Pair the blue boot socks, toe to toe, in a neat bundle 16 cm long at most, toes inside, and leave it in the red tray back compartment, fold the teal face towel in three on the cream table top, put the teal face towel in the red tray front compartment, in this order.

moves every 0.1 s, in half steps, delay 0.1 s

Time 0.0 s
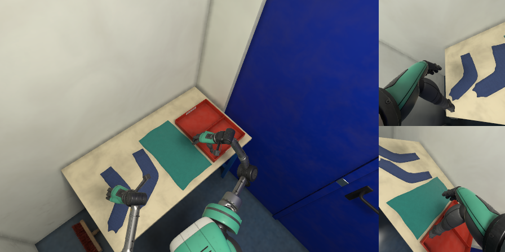C558 R544798402500600500410500544096t515488623i521606624m504606625r487607622l472604602e612818375 L446788328499600500589501455096t515512623i521394624m504394625r487393622l472396602e466777239

hold
Lm500502500
Li498500500m500519499r500511501l500502501
Li496500500m500544485r500542494l502524507
Li495500500m502554462r502563467l506554496
Lm502540457r503550448l507560468
Li498500500m502517470l505537455
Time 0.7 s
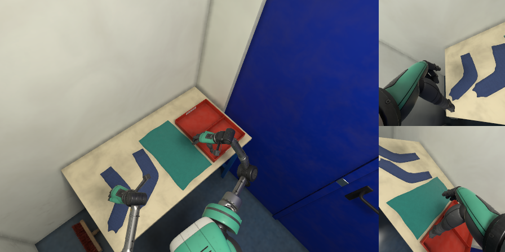C558 R544798402500600500410500544096t515488623i521606624m504606625r487607622l472604602e612818375 L446788328499600500589501455075t515512623i517395624m505448598r489451601l476439605e466777239

Ll501510466
Lm500501494l500500486
Lm500500495r500499495l500499494
Rm500498500
Ri498500500m500481499r500489501l500498501
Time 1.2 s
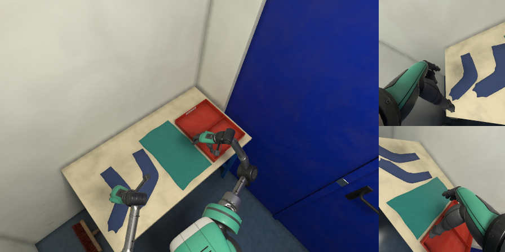C558 R544798402500600500410500544096t515488623i521606624m504606625r487607622l472604602e612818375 L446788328499600500589501455071t515512623i515394624m506457575r490460568l479461561e466777239

Ri496500500m500456485r500458494l502476507
Ri495500500m502445462r502437467l506446496
Rm502460457r503451448l507440468
Ri498500500m502484470l505463455
Rm501496488l501490466
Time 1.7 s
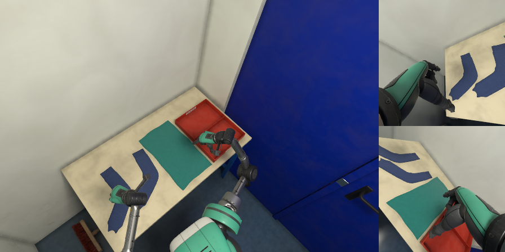C558 R544798402500600500410500544071t515488623i516604624m506545585r490540580l478541586e612818375 L446788328499600500589501455071t515512623i515394624m506457574r490460566l479461560e466777239

Rm500499494l500500486
Rm500500495r500500495l500501494
R498510500500500498500e486516509 L498508500e485532516
R489542505494500491500e465542520 L497522503e466584540
R491542504497500495500e456556524 L495536503e463616557
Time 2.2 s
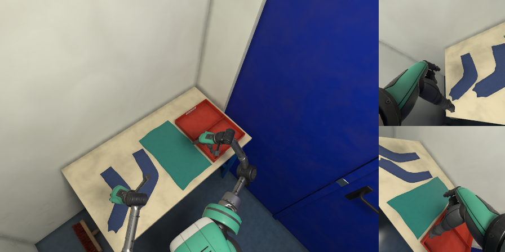C558 R545800402501600500410501544072t515488623i515606624m506544574r490540567l479539560e611819376 L446789328499600500589501455071t515512623i515394624m506457574r490460566l479461560e464779240

R500514500503500503500e470544515 L497528503e476606559
R509494496504500507500e489520506 L503506497e491560541
R511488494 L511488494500500502500e501516516
L509492494
hold
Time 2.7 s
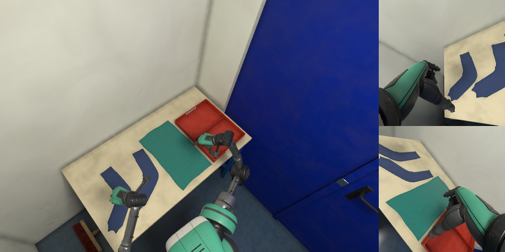C558 R545803402499600500410499544072t515488623i515606624m506544574r490540566l479539560e605828379 L447793328499600501589501455071t515512623i515394624m506457574r490460566l479461560e459799251

hold
hold
B503500499
B509500497
B515500495
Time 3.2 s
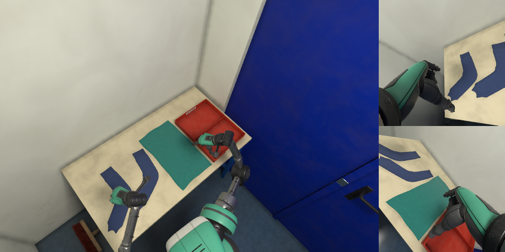C558 R544803402499600500410499545072t515488623i515606624m506544574r490540566l479539560e605828379 L446793329499600500589501455071t515512623i515394624m506457574r490460566l479461560e459799252

B522501494
B528501492
B532501490
B534501490
B535501489
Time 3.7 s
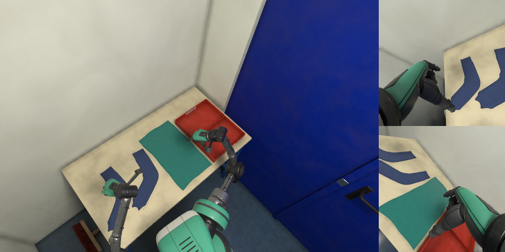C558 R535803409500600500412500547072t515488623i515606624m506544574r490540566l479539560e596828384 L435794339500600500588501453071t515512623i515394624m506457574r490460566l479461560e447799260

B535500489
B533500490
B530501491
B526501492
B520500494
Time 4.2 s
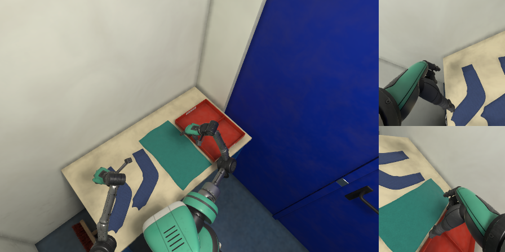C558 R525804418500600500414500550072t515488623i515606624m506544574r490540566l479539560e585828391 L422794352500600500586500449071t515512623i515394624m506457574r490460566l479461560e431799273

B513500496
B506500498
hold
hold
hold
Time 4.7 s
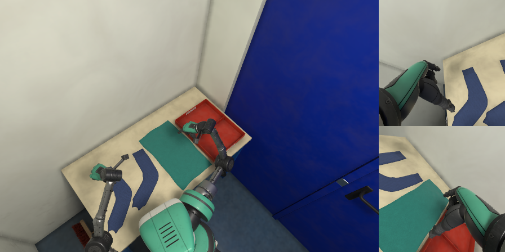C558 R523803420500600500414500551072t515488623i515606624m506544574r490540566l479539560e581828393 L419794355500600500586501448071t515512623i515394624m506457574r490460566l479461560e426799277

hold
hold
hold
hold
R492504500498502500500t500504501i500496501 L505504497500504500500t500496501i500504501
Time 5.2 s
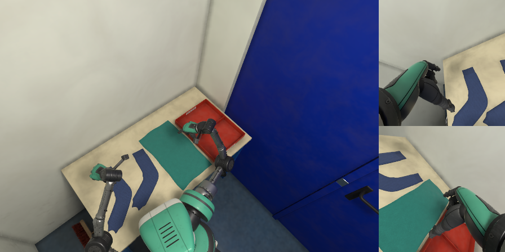C558 R523803420500600500414500551072t515488623i515606624m506544574r490540566l479539560e581828393 L419794355500600500586501448071t515512623i515394624m506457574r490460566l479461560e426799277

R480510500498504502500t500510501i500491501 L511514495500512500500t500490502i500509502e486504485
R463520500497506505500t500511501i500489501 L517526494500520500500t500489501i500511501e479510472
R449526499495508507500t500513500i500487500 L525532491500528500500t500487500i500513500e474518467
R440530499493510508500t500512500i500487500 L532536489500534500500t500490500i500511500e474518467
R438530497492510508500t500512500i500487500 L534540488500536500500t500489500i500512500e473522459
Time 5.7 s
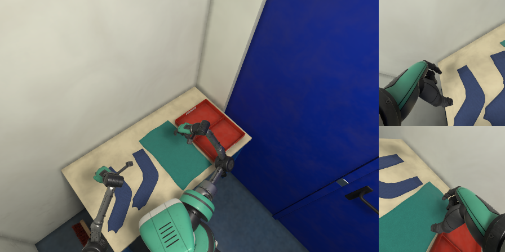C558 R513808420496600497417498556049t515503624i515590625m506544574r490540566l479539560e582829393 L424800354499600501575501434049t515497625i515410625m506457574r490460566l479461560e422802272

R436532498492510508500t500513500i500487500 L532542489502536498500t500488500i500513500e475522462
R436532500494510510500t500512500i500493500 L532540489502536498500t500489500i500512500e479526470
R438532499494512510500i500495500 L532540489500536498500t500491500i500505500
R438534499493512508500t500502500i500497500 L532544489500534498500t500501500i500502500
R436534500493510508500t500502500 L533540491502534500500t500494499i500509499m500500499r500500498l500500499
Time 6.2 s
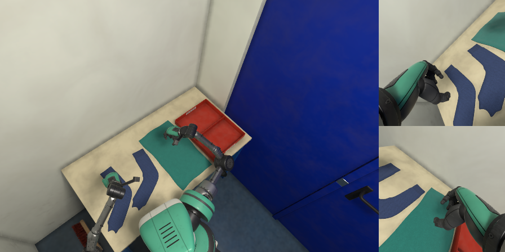C558 R496817420488599490423497564025t515519624i515575625m506544574r490540566l479539560e581828393 L433811351499600501549501413026t515482625i515425625m506457574r490460566l479461560e416809264

R436532500494510510500t500503499i500495499r500500499l500500499 L532540489500536500500t500498500i500502500m500500501r499500500
R438532499494512510500t500501500i500499500r500501500 L532540489500536500500t500494499i500505499m500499500r500500499
R438532499494512510500t500506499i500494499r500500499 L532540489500536498500t499500500i500497500m500500501r500500501
R438532499494510510500t500499500i500502500r500500501l501500500 L533540491500536498500l501500501
R438534499492510508500 L533540491502536500500t500501500
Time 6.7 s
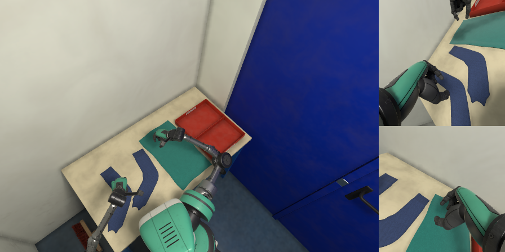C558 R478826420480597485431496572019t515523624i516570625m506544574r490540566l478539559e577826396 L442823348500600502517502401021t515479624i516429625m506457574r490460566l478461559e412820260

R436532500492510508500i499503501 L532540489502536500500
R436532500494512510500 L532540489500534500500
R438532499494512510500 L532542489500534500500
R440534499494512510500 L532542489500536498500
R442536498493510508500 L531544491500534498500
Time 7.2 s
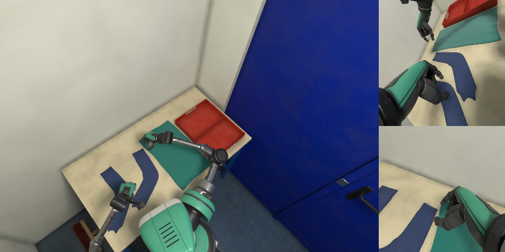C558 R460836420471594481438497579023t515520624i515574625m506544574r490540567l479539559e571821399 L451834345500600503483502401022t515479624i516427625m506457574r490460566l479461560e412831257

R447542499495508507500 L529548492500530500500
R461556500497506505500 L521560493500522500500
R480564500499506504500 L513568495500512500500
R492556500 L505558497500506500500
R498538500 L502538500
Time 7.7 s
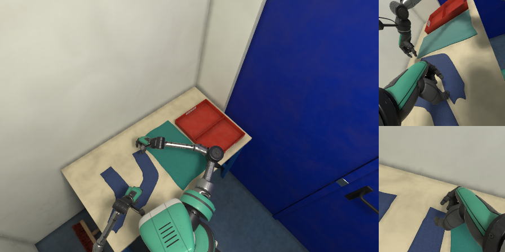C558 R449850420465591479444497583023t515520624i515574626m506544574r490540567l479539559e565820401 L456850343500600502463502407022t515479624i516427625m506457574r490460566l479461560e413841255

R500518500500500500500 L500518500
R502506500 L500506500
hold
hold
R500516498i500499500r500500499 L500514498i499499500
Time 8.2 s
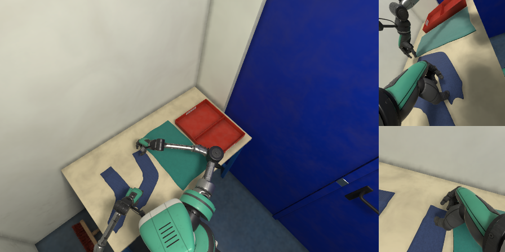C558 R449854420465591479444497583023t515520624i515574626m506544574r490540567l479539559e565821401 L456854343500600502463502407022t515479624i516427625m506457574r490460566l479461560e413845253

R500536498 L498534498t500499500i499500500
R500552500t500505500i501494499 L498552498t500495500i500504500m500500499r500500499l500500499
R500558500t500501501i500499500 L498560500t500499500i500501500m500499500r500499500
R500552500t500504500i500495499 L500552500t501494499i501506499m500500499r500500499
R502536500t500501500i500499500 L500536500t500499500i500502500m500500501r500500501
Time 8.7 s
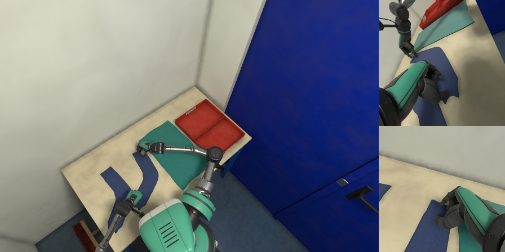C558 R449866419465591479444498583020t515523624i515571625m506544574r490540566l479539559e566822401 L456866343500600502463502407019t515477624i515429625m506456574r490460566l479461559e414850250

R503520497t500505499i501495499 L500518502t500496500i500504500m501500500r500500499
R503518497t499512497i501489497m500500497r500500498l500500498 L501518504500500498500t501490498i501511498m500500498r500500498l500500498
R502518498t499518495i502481495r500500497 L500518508t503481495i503519495m500500497r500500497
R502516498t499517495i502484495m500500497r500500497l500500497 L500518508t503481495i503518495m500500497r500500497l501500497
R503512497t498512497i501490497m500500497r500500497 L502514508t502488497m500500497r500500497
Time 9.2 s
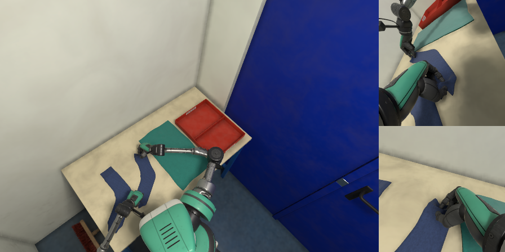C558 R450868418465591479444497583000t519538620i517555621m506544571r490540564l479539557e566823401 L456868344501600503463503407000t516462620i517444622m506457571r490460563l479461557e415852249

R503510497i501493498m500500497r500500497l501501498 L501512506t501491498i501508498m500500497r500500497l501499498
R503510495t498509498i501491498m500500497r500500497l501501498 L502512508t501490497i501508497m500500497r500500497l500500498
R505510495t499510497i502489497m500500497r500500497l500501498 L502512508t501489497i501509497m500500497r500500497l500500498
R505512495m500500497l500500498 L502512508t501488497i501510497m500500497l500500498
R505512495t499512496i502487495m500500497r500501497l500500498 L502512508m500500497r500499498l500499498
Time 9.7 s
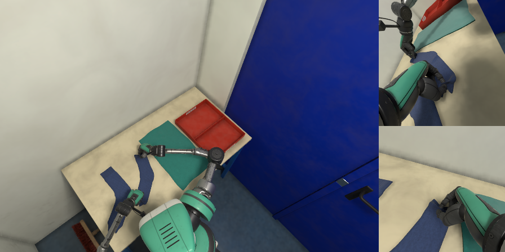C558 R451868417464591480444496583000t518540621i517556623m506544567r491540559l479540554e567823401 L457868346501600503463503407000t516461621i518445622m507457567r490460559l479460554e415852250

R503510497m500500497l500501498 L501512506t501487496i501512496m500500497l500499498
Rm500501498 Lt501486495i501513495m500499498r500499498
Rt499512496i501486495r499501499l500501499 L498512502t502485495i502513495r499499499l500499499
Rm500501499 Lt502485495m500499499r499499499
Rt499513495r499502499 L498512502r499499499
R502510502i503485495 Lt502484494i503514494r500498499
R500508502i503485494 L498510502
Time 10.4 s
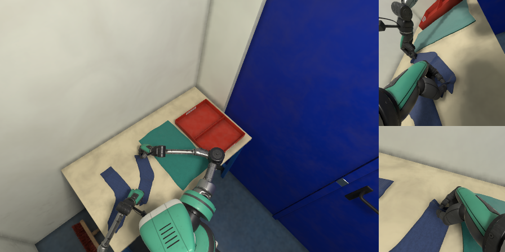C558 R451867416464591480444496583000t518540622i516556623m506545562r490542556l478542551e568824400 L457867346501600503463503407000t515461622i517446623m507455563r490458556l478459551e415852251

R500500502t499514495 L498502502i502514494
R500488500t499515494i502485493 L500490502
R500464500 L500466500
R498440498t498509497i500490497 L500442498i502515494
R492428490t497504499i498496499 L496428493
